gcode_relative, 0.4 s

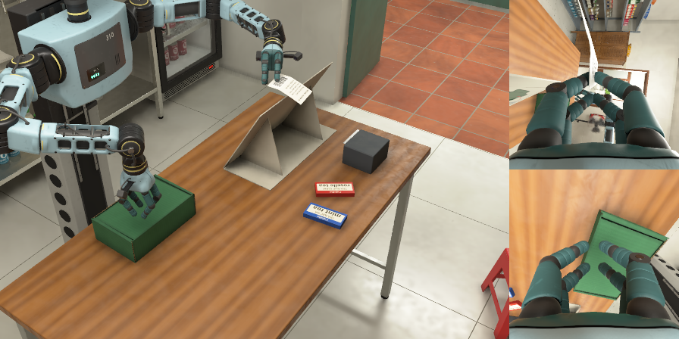R 472 -293 939, 0 1 -100, -97 -23 0, 12, tips 19 -14 131, 19 14 131, -19 14 131, -19 -14 131. L 598 180 1135, 44 -87 -21, 10 -18 98, 0, tips 19 6 130, 19 -5 130, -19 -6 130, -19 4 130. Base. Camera 1338 -1164 1984, -40 68 -61, 86 51 0

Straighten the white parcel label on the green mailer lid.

T1 G91 G1 X-0.1 Y0.0 Z0.0 A0.0 B0.0 C0.0 S12.1
T2 G91 G1 X0.1 Y-0.4 Z0.0 A0.0 B0.0 C0.0 S0.3
M100 (base) -41.1 -99.8 2.1
